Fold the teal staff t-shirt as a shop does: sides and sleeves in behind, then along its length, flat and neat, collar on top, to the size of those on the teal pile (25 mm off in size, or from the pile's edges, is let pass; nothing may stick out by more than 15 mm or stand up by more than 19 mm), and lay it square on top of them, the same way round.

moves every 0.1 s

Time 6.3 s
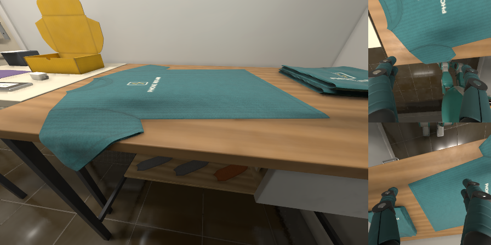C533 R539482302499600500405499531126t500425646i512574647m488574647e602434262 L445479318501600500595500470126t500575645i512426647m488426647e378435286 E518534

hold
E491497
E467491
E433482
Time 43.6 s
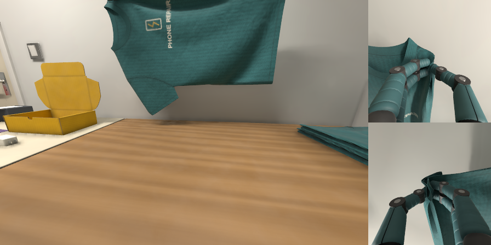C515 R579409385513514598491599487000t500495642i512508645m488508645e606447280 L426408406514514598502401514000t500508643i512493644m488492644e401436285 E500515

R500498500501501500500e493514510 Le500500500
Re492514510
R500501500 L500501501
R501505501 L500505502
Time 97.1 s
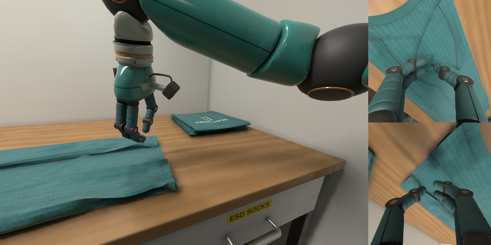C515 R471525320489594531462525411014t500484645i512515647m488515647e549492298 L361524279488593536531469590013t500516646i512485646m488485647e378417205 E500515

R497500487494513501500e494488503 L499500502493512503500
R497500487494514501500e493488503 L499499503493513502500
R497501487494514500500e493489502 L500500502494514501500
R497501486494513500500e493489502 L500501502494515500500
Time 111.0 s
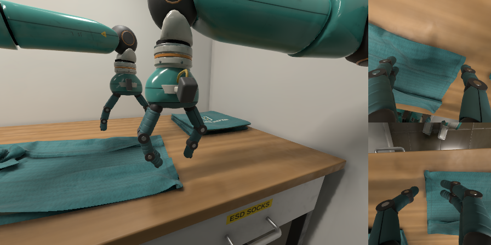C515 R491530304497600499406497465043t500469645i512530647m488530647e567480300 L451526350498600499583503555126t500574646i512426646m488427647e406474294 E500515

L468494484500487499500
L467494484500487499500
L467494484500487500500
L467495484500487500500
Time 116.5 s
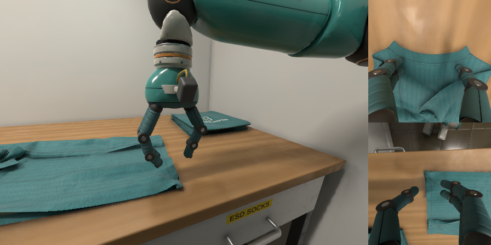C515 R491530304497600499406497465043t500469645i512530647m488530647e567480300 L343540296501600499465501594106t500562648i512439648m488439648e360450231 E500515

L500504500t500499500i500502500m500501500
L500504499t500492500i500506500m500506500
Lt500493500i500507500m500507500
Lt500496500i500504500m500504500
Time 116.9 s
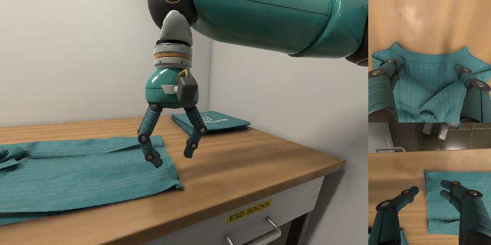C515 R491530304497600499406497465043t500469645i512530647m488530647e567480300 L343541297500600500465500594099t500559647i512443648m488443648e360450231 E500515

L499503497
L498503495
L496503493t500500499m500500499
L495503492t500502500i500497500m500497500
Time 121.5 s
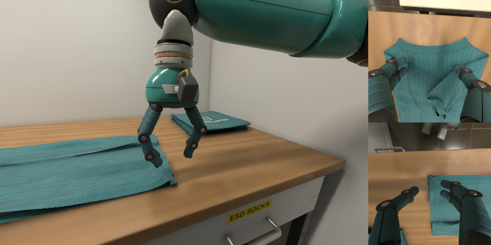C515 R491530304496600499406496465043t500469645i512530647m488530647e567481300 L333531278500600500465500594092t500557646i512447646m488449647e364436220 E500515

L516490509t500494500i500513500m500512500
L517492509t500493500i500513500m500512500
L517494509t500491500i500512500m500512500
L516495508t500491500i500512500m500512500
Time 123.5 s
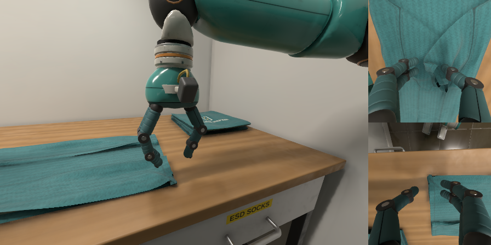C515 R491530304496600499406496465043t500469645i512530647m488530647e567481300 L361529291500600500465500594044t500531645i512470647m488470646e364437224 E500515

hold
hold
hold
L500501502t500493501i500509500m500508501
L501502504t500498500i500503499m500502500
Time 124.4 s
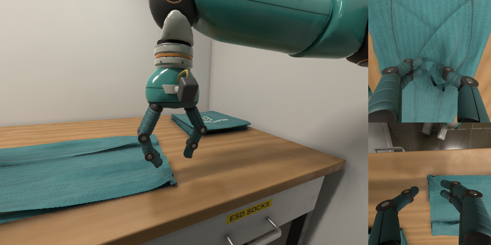C515 R491530304496600499406496465043t500469645i512530647m488530647e567481300 L362531295500600500465500594026t500522645i512479647m488478647e363441226 E500515

L501507507t500496499i500504499m500503499
L501508505t500485494i500512496m500511496
L501508503t500496499i500503499m500503499
L501508502t500493498i500505499m500506499
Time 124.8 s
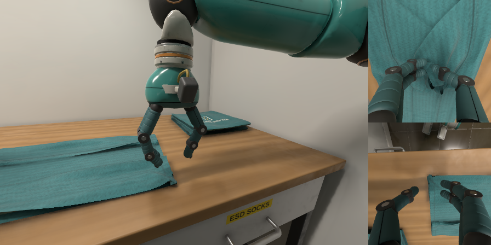C515 R491530304496600499406496465043t500469645i512530647m488530647e567481300 L363534297500600500465500594010t500513643i512486644m488485645e362444228 E500515

L501508501t500507503i500494502m500496502
L501508500
L501507499
L500506499t500503501m500498501
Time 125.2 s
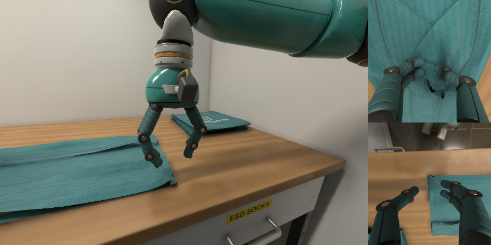C515 R491530304496600499406496465043t500469645i512530647m488530647e567481300 L363537297500600500465500594020t500519645i512482646m488482646e361446229 E500515

L500505500
hold
L500501500
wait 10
L500501500
Lt500499500i500502500m500502500
Lt500496499m500504499
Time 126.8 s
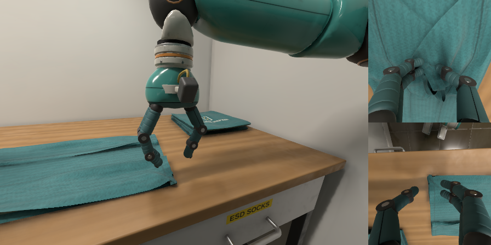C515 R491530304496600499406496465043t500469645i512530647m488530647e567481300 L363539297500600500465500594021t500519645i512482646m488481647e361447230 E500515

L500501499t500490496i500507498m500508497
Lt500482493i500513496m500514495
L500501499t500478490i500518493m500518493
L501501499t500480490i500517493m500517493
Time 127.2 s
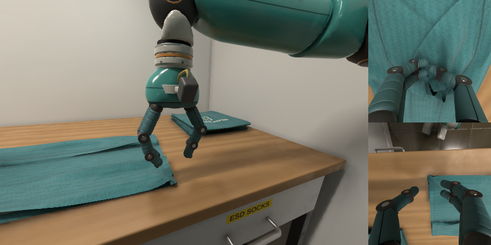C515 R491530304496600499406496465043t500469645i512530647m488530647e567481300 L363539296500600500465500594000t500505640i512492643m488492643e361446230 E500515

Lt500484492i500515494m500515494
L500500499t500484491
L500501499i500515493m500514494
Lt500483490i500516492m500515493
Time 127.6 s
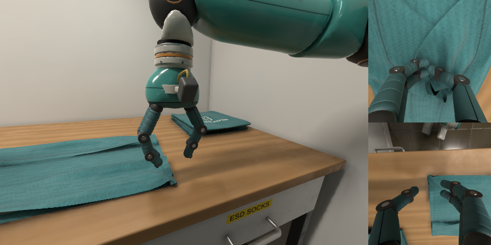C515 R491530304496600499406496465043t500469645i512530647m488530647e567481300 L363539296500600500465500594000t500504641i512493644m488495643e361446229 E500515

hold
Li500516493
L500500499
L500498499
L500496498t500482490i500516492m500515493
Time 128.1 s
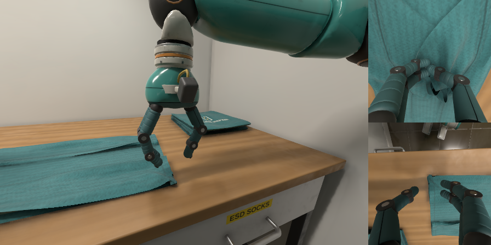C515 R491530304496600499406496465043t500469645i512530647m488530647e567481300 L363539296500600500465500594000t500504641i512493644m488495643e361446229 E500515

L499495497
L499494497
L499493497t500481489i500517492
L499493497m500516492
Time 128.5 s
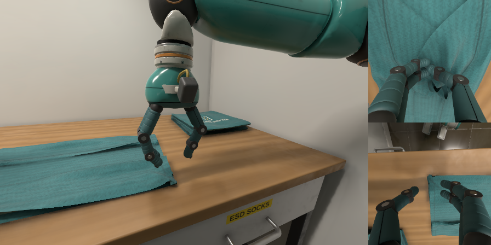C515 R491530304496600499406496465043t500469645i512530647m488530647e567481300 L363536294500600500465500594000t500504642i512493645m488495644e362443228 E500515

L499493496
L499494496t500481488i500518491
L499494497
L499496498
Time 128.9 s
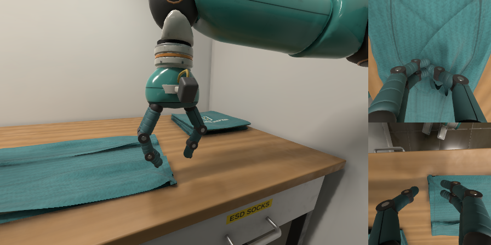C515 R491530304496600499406496465043t500469645i512530647m488530647e567481300 L362533293500600500465500594000t500504642i512493645m488495644e363441226 E500515

hold
L500499500
hold
hold
L500500498
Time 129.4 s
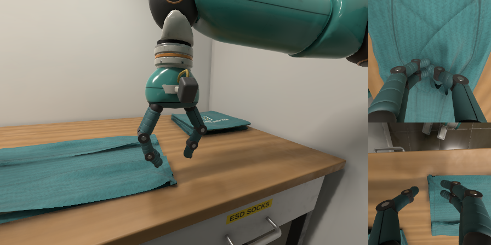C515 R491530304496600499406496465043t500469645i512530647m488530647e567481300 L362533293500600500465500594000t500504642i512493645m488495644e363440226 E500515

L500499495501500501500
L499499491503500501500
L499498488504500501500e505487488
L500498486504500501500
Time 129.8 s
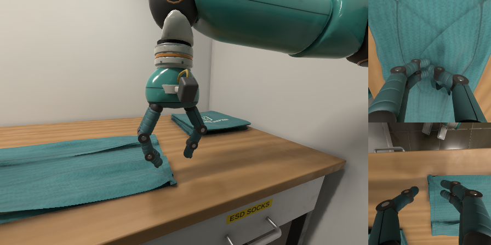C515 R491530304496600499406496465043t500469645i512530647m488530647e567481300 L362532289499600503465496594000t500504642i512493645m488495644e364436222 E500515

L500498485504500501500
L499500484504500502500
L499500485505500502500
L500501485505500502500
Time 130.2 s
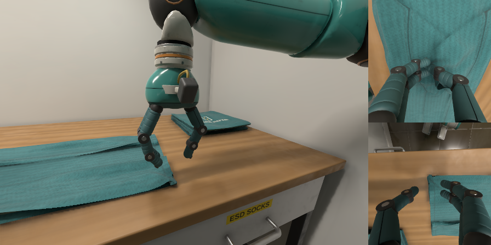C515 R491531304496600499406496465043t500469645i512530647m488530647e567481300 L362532283496599510466489593000t500504642i512493645m488495644e368429217 E500515

L500503485506500502500m500517491
L500504485506500502500
L500504486506500502500
L500504488505500502500
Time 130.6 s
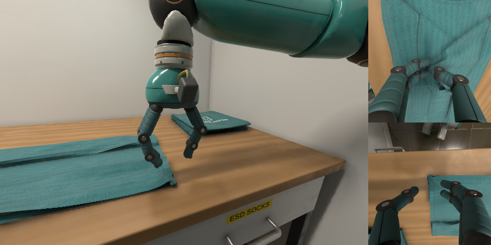C515 R491531304496600499406496465043t500469645i512530647m488530647e567481300 L362534277493598519466479592000t500504642i512493645m488496644e372423213 E500515

L500504490504500501500
L500503493503500501500
L500502495502500501500
hold
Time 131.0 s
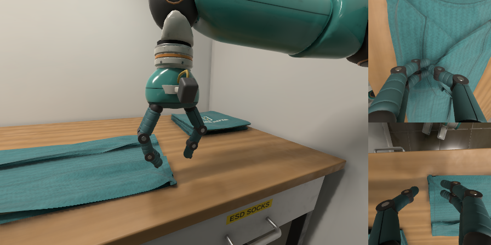C515 R491531304496600499406496465043t500469645i512530647m488530647e567481300 L362535273491597524467474591000t500504642i512493645m488496644e374421212 E500515

hold
hold
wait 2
L500502501
L500504501
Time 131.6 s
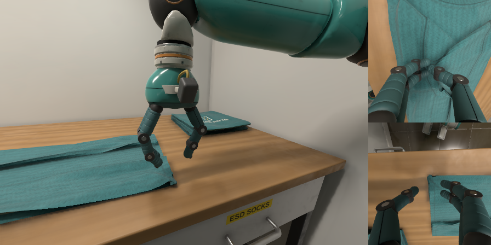C515 R491531304496600499406496465043t500469645i512530647m488530647e567481300 L362535273491597524467474591000t500504642i512493645m488496644e374421212 E500515

L499505501
L499505501
L500505501
L500503501m500516492
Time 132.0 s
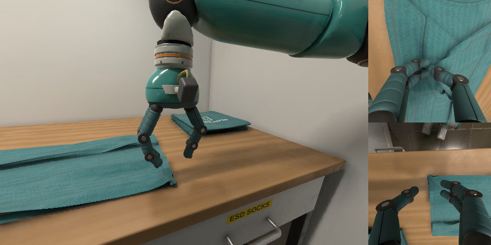C515 R491531304496600499406496465043t500469645i512530647m488530647e567481300 L361537274491597524467474591000t500504642i512493645m488496644e373422214 E500515

Lt500488493i500512494m500510495
Lt500501500i500501499m500499500
Lt500511503i500493501m500491502
Lt500513504i500492502m500489503
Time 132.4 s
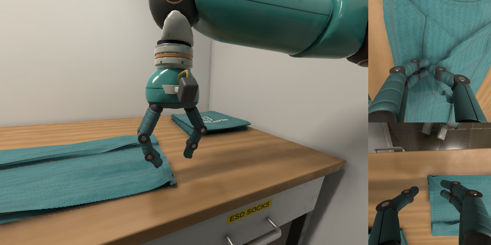C515 R491531304496600499406496465043t500469645i512530647m488530647e567481300 L361538274491597524467474591000t500509643i512491645m488491645e373422214 E500515

Lt500513504i500492502m500490502
Li500494501m500493501
Lt500503500
hold
hold
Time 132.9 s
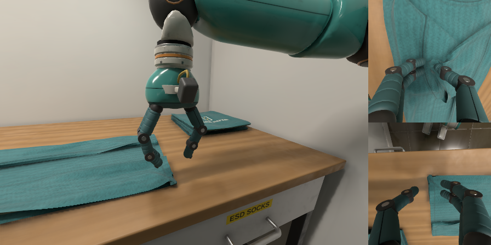C515 R491531304496600499406496465043t500469645i512530647m488530647e567481300 L361538274491597524467474591018t500518645i512483647m488483647e373422214 E500515

L500499500t500503500i500497500m500497500
hold
Lm500498500
L500500499
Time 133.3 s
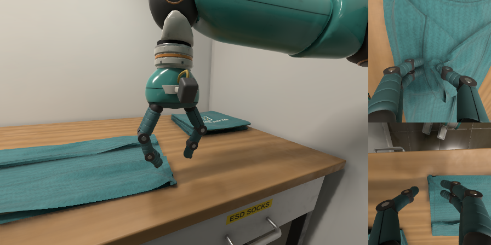C515 R491531304496600499406496465043t500469645i512530647m488530647e567481300 L361537274491597524467474591023t500521645i512481647m488480647e373422214 E500515

Lt500503500i500497500m500497500
Li500497500
L501499500
hold
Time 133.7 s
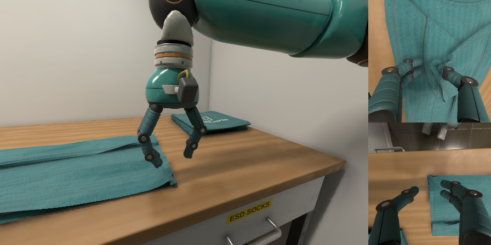C515 R491531304496600499406496465043t500469645i512530647m488530647e567481300 L362537274491597524467474591028t500523645i512478647m488478647e373422213 E500515

Lt500503500i500497500m500497500
L500500499
hold
hold
L500499500
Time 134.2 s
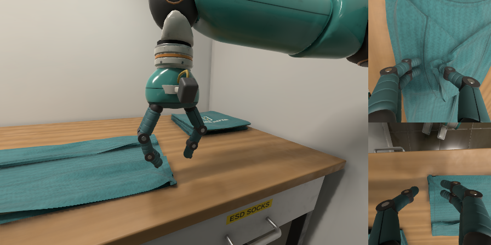C515 R491531304496600499406496465043t500469645i512530647m488530647e567481300 L362537273491597524467474591033t500526646i512476647m488475647e373422213 E500515

L500497499
L501495499
L501492498
L501490497
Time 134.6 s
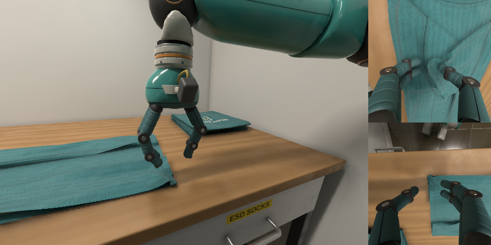C515 R491531304496600499406496465043t500469645i512530647m488530647e567481300 L362535273491597524467474591034t500526646i512475647m488475647e375421212 E500515

L502489496
L502489496
L501491497
L500494499
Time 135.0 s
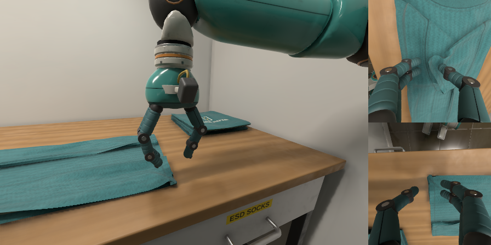C515 R491531304496600499406496465043t500469645i512530647m488530647e567481300 L362530271491597524467474591034t500526646i512475647m488475647e377418208 E500515

L500496502499500499500
L500497506497500499500
L501497511495500498500
L501497514494500498500
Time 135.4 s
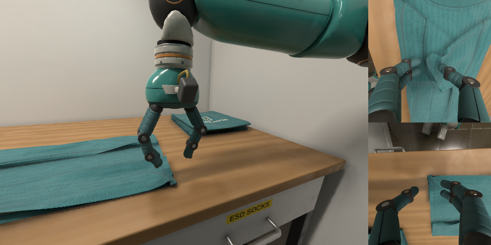C515 R491531304496600499406496465043t500469645i512530647m488530647e567481300 L363529274493598520466479592034t500526646i512475647m488475647e376419209 E500515

L502496515494500498500
L502496514494500498500
L502496514493500497500
L502496515493500497500
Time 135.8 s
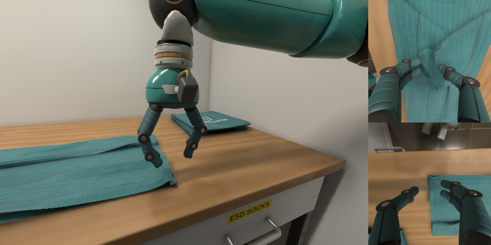C515 R491531304496600499406496465043t500469645i512530647m488530647e567481300 L364527280496599511466489593034t500526646i512475647m488475647e371424214 E500515

L501496515494500498500
L501496514494500498500
L501497512495500498500
L501498509496500499500
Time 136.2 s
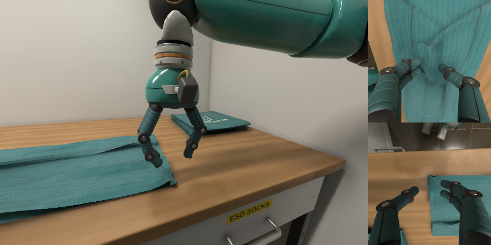C515 R491531304496600499406496465043t500469645i512530647m488530647e567481300 L364525286500600502465499594034t500526646i512475647m488475647e367430219 E500515

hold
hold
hold
L500500500500501500500t500504500i500496500m500496500
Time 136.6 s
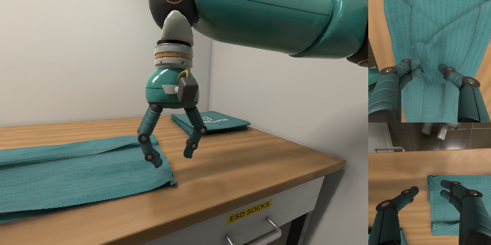C515 R491531304496600499406496465043t500469645i512530647m488530647e567481300 L365525287500600500465500594034t500526646i512475647m488475647e367432220 E500515

L501500499500503500500t500512500i500487500m500488500
L502501498500506500500t500520500i500480500m500480500
L502501496500508500500t500525500i500474500m500475500
L503501495500511500500t500526500i500472500m500472500
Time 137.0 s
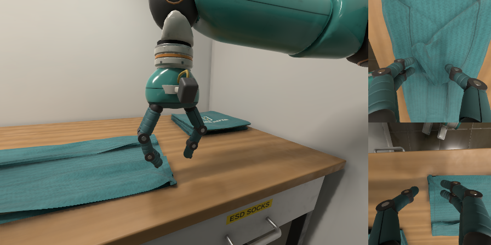C515 R491531304496600499406496465043t500469645i512530647m488530647e567481300 L365525286500600500473500596069t500544646i512458647m488458647e367431220 E500515

L503501494500513500500t500529500i500472500m500476500
L503502493500514500500t500522500i500477499m500482500
L504502492500515500500t500515499m500486499e500500493
L505502492500516500500t500506499m500491499e500500494
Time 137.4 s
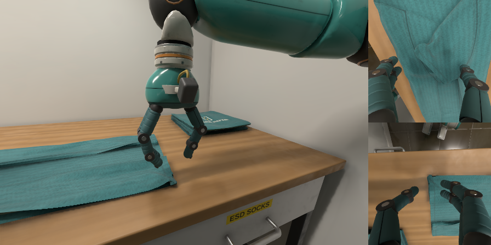C515 R491531304496600499406496465043t500469645i512530647m488530647e567481300 L367526283500600500494500600126t500573646i512427647m488431647e367430218 E500515

L504502493500516500500
L504502492500516500500
L504502492500516499500
L504502493500516499500
